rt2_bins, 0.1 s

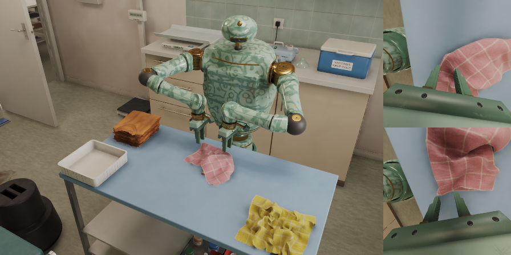R 359 -65 54, 2 10 -100, 100 0 2, 34. L 369 87 60, 1 -3 -100, 99 -13 1, 34. Base. Camera 1613 611 1001, -74 -43 -52, -49 87 -2

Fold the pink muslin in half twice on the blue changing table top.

0 131 127 132 123 129 132 176 134 129 132 131 129 116 177 128 128 128
